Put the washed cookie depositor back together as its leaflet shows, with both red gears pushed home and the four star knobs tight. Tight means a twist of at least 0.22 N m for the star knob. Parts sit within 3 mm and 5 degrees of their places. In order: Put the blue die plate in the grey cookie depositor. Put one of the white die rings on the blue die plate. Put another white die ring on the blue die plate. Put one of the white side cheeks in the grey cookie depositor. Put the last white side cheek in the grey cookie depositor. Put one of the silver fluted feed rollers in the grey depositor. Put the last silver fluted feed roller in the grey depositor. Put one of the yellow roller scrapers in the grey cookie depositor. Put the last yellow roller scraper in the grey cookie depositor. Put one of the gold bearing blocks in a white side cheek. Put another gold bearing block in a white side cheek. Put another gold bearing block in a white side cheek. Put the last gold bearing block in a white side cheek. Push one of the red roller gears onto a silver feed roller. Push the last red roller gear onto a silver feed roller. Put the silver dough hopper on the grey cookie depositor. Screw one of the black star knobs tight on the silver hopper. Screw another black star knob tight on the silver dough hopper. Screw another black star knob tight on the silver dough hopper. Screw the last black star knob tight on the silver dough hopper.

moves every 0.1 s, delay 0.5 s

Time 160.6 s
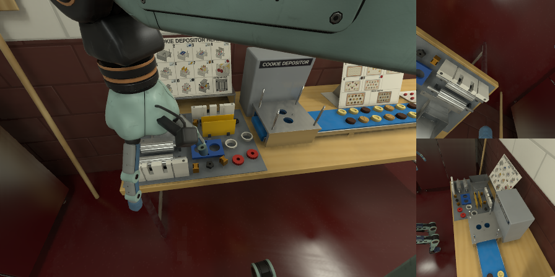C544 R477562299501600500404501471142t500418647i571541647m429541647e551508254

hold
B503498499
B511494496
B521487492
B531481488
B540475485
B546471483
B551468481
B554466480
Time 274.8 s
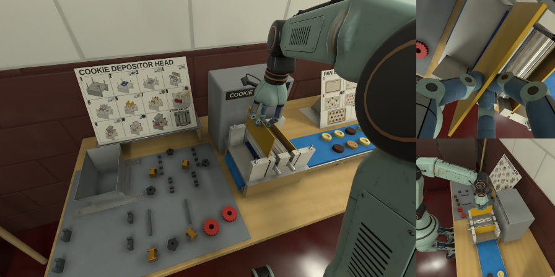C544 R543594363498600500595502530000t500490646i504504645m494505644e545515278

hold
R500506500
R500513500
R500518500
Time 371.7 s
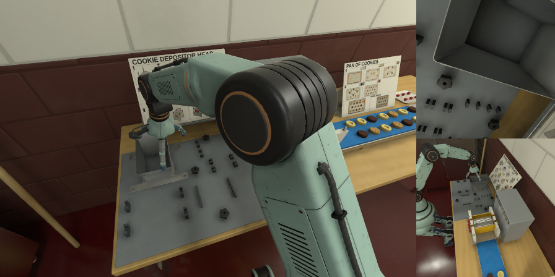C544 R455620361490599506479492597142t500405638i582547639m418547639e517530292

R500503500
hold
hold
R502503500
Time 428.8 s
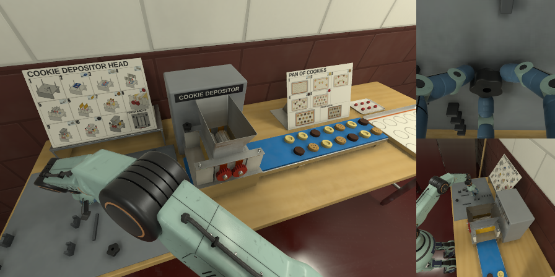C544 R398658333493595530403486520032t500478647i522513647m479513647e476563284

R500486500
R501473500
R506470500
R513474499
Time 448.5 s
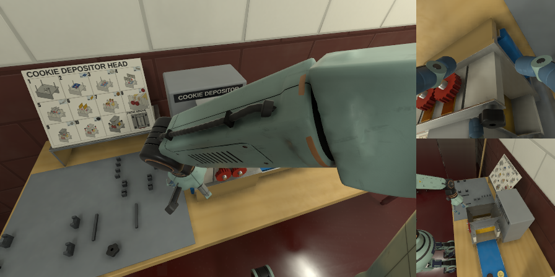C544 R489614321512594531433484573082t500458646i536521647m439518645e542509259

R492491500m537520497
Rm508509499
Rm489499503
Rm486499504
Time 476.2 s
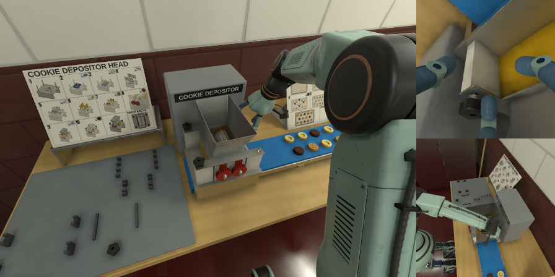C544 R536612386469594516418483446056t500458647i536521647m483518642e548524294

R513498492m509486499
R509498487m515484499
R505498484m521486498
R498499484m527493498
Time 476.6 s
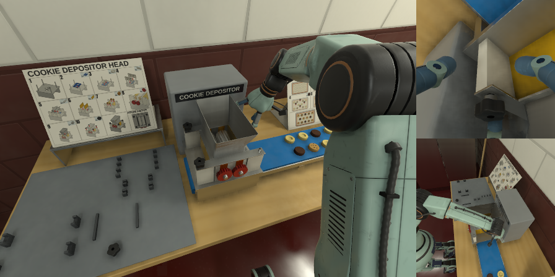C544 R538613390470594515418483445079t500458647i536521647m455538648e550527298

R491500487m524500499
R486501492m520507500
R484501498m509510501
R485502506m501511503
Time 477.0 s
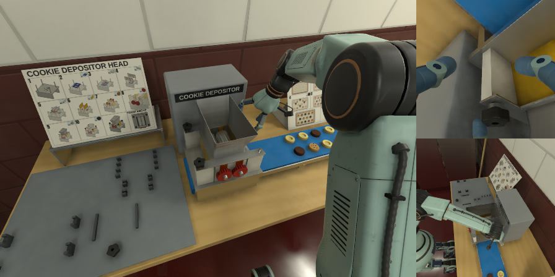C544 R543613388471594516417483446082t500458647i536521647m441521646e551525296

R488503511m494511504
R494503515m487509505
R499502516m482506505
R506502515m480501503
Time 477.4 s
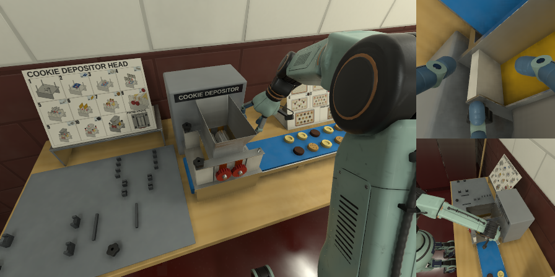C544 R540612384470594517417483447060t500458647i536521647m471508643e549523293

R511501513m479495503
R515500508m485488501
R518498502m494483500
R516498494m505483499
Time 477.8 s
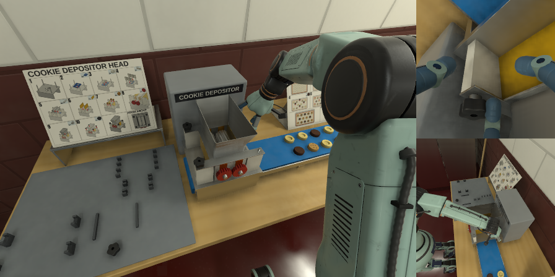C544 R536612386470594516418483445060t500458647i536521647m481524644e548524295

R512498488m513485498
R506498485m517488498
R500499485m517493498
R493500487m515499499
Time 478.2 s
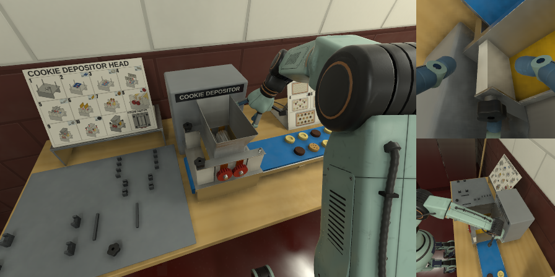C544 R539613390470594515418483445079t500458647i536521647m453536648e550527298

R488501491m511504500
R485502497m507508501
R484503503m502511503
R486503509m495513504
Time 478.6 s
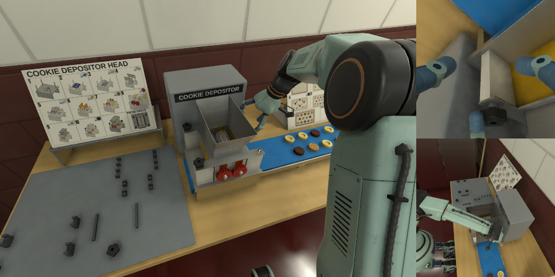C544 R543613387470594516417483446073t500458647i536521647m452513645e551525295

R489504513m489515506
R495505516m481514506
R502504518m477510506
R509502515m477502503
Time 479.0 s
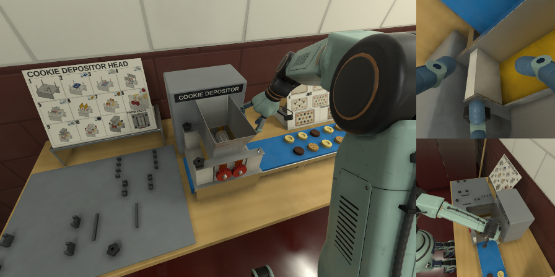C544 R539612384470594517417483446059t500458647i536521647m472507642e549523292

R514501511m481494502
R516499503m491488500
R516498497m500486500
R513498492m509483500
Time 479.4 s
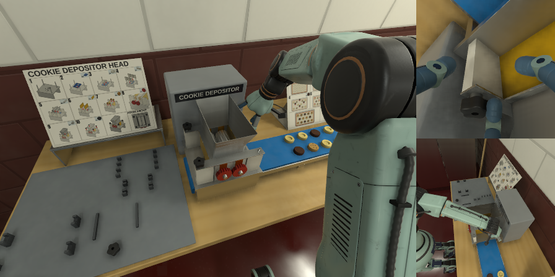C544 R536613387470594516418483445062t500458647i536521647m479527644e549525296

R511497488m517481499
R507497485m524478499
R504496485m533478498
R506491487m540476497
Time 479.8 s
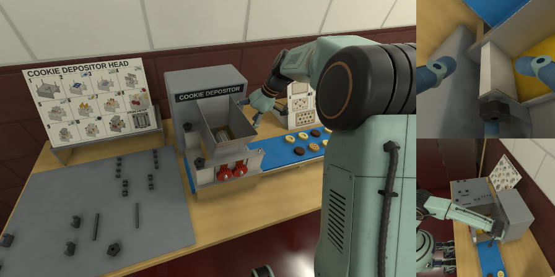C544 R540614390470594515418483445082t500458647i536521647m449537647e550527298

R508486490m547478495
R508483493m553478492
R504487498m544484490
Rm510502499
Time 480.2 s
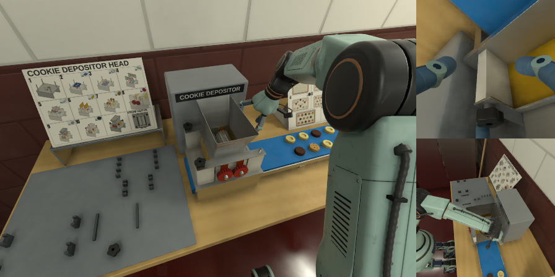C544 R542614386472595515418484446088t500458647i536521647m434531645e551525295

R499498501m488512507
Rm481514508
Rm485510505
Rm492505502
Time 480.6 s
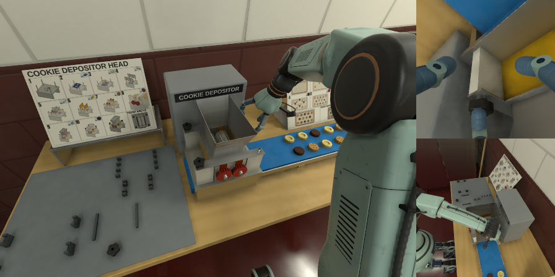C544 R542609384471594516418483446062t500458647i536521647m468511643e550522293

hold
hold
R499500500
hold
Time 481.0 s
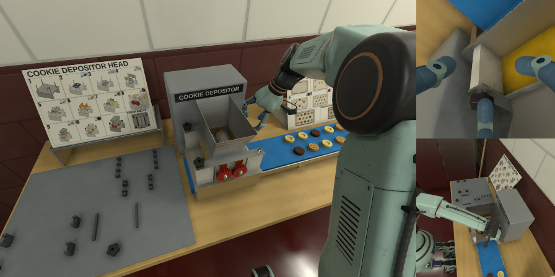C544 R542607384470594516418483446061t500458647i536521647m472516645e550522292

hold
hold
R485499510t500505500i496497500m504497500
R471498519500498500500
R472500520498488499500t500505500i496497500m504497500
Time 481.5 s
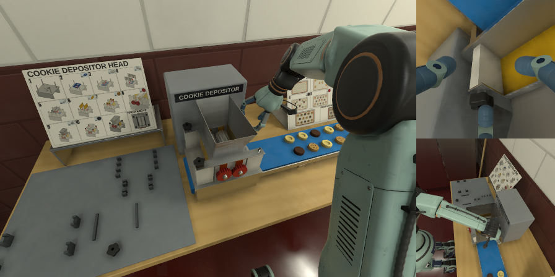C544 R542607384470594516418483446067t500458647i536521647m464521647e550522292

R482502515497479498500t500505500i495498500m505498500
R493505509498479498500t500504499i495498499m505498499
R498508504499484499500t500513496i483491494m517491494
R499506501500491500500t500505499i494497499m506497499
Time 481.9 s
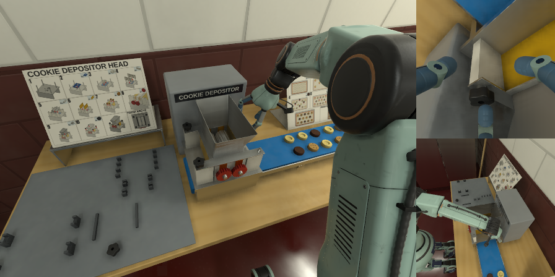C544 R537607387470594515418483445064t500460647i535520647m465520647e549523293

R500502500500497501500t500511497i487492496m513492496
Rt500494502i508504503m494503502
Rm493504502
R501501500m492505503
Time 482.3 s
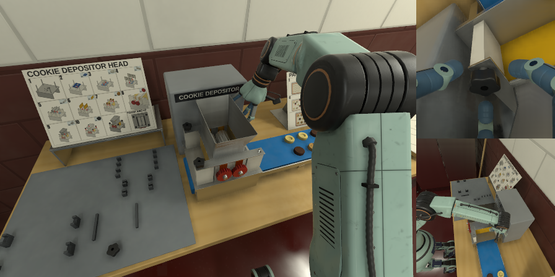C544 R531609392470595504435483426051t500466646i529517646m471517646e547531303

Rt500503501i498499501m501500501
Rt500504500i496498500m504498500
Rt500504500m506497499
Rt500505500i496498500m506497499
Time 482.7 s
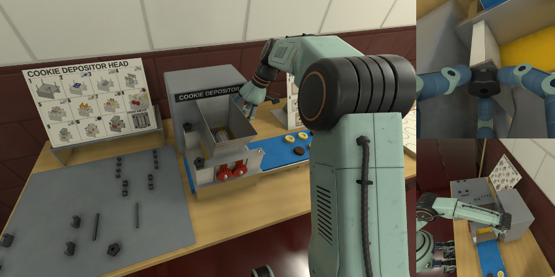C544 R531609392469595502439482423038t500472645i522513645m475514645e548533305

Ri496498500m505497499
Rt500504500i496498500m501500500
Rt500504500i496497500
Rt500504500i496497500
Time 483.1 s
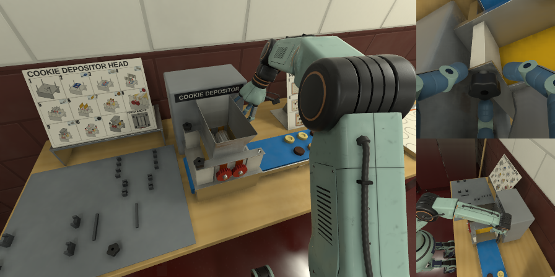C544 R531610392469595503438482423043t500471646i524514647m473516647e548533305

Rt500499500i496498500
Rt500499500i496498500
Rt500506498i493496497m508495497
Rt500518493i481489489m521487490
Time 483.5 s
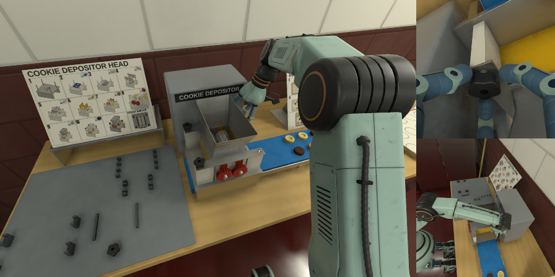C544 R531610392469595503438482423035t500476646i520512646m475515647e548533305

Rt500525488i472484480m531482482
Rt500523488i472484480
R500500500500501500500m531482481
R499499499501508500500i472485480
R499499498501515500500t500523488m532481480
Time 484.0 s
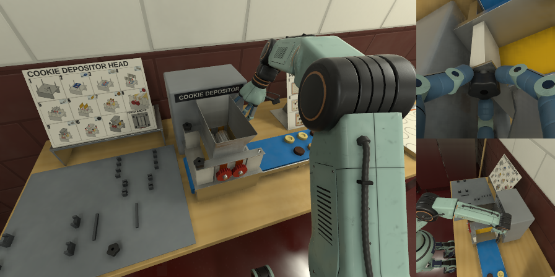C544 R531610392469595503438482423031t500478646i517510647m475514647e548533305

R499499498501520500500t500523487i470486479m532480479
R500499498502522500500t500525486i468487478m532478478
R500499497502523500500m530477478
R499499498502524500500i467489478m529475478
R499499498501522499500
